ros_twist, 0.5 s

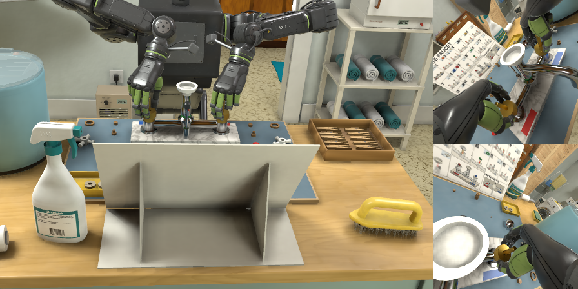R 492 -95 97, 0 1 -100, 86 -52 0, 31, tips 15 24 124, 24 70 125, 5 70 126, -10 40 63, -21 39 57. L 491 107 97, 0 0 -100, -86 51 0, 30, tips 16 -25 124, 24 -70 126, 5 -71 125, -10 -40 63, -21 -39 57. Base. Camera 1774 -73 744, -86 11 -50, 9 99 7

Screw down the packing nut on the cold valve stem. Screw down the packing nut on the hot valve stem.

right_twist: {linear: {x: 0.001, y: 0.001, z: 0.000}, angular: {x: 0.00, y: 0.00, z: -0.43}}
right_gripper: {position: 0.016}
right_thumb: {thumb_x: 0.002, thumb_y: -0.003, thumb_z: 0.002}
right_index: {index_x: 0.000, index_y: 0.003, index_z: 0.002}
right_middle: {middle_x: 0.000, middle_y: 0.000, middle_z: 0.000}
right_ring: {ring_x: 0.000, ring_y: 0.001, ring_z: -0.008}
right_little: {little_x: -0.001, little_y: 0.002, little_z: -0.005}
left_twist: {linear: {x: 0.001, y: 0.001, z: 0.001}, angular: {x: -0.01, y: -0.01, z: -0.42}}
left_gripper: {position: 0.015}
left_thumb: {thumb_x: -0.005, thumb_y: 0.004, thumb_z: 0.003}
left_index: {index_x: 0.002, index_y: -0.001, index_z: 0.000}
left_middle: {middle_x: 0.000, middle_y: -0.002, middle_z: 0.001}
left_ring: {ring_x: 0.000, ring_y: -0.001, ring_z: -0.008}
left_little: {little_x: -0.001, little_y: -0.001, little_z: -0.005}
cmd_vel: {linear: {x: 0.000, y: 0.000}, angular: {z: 0.000}}
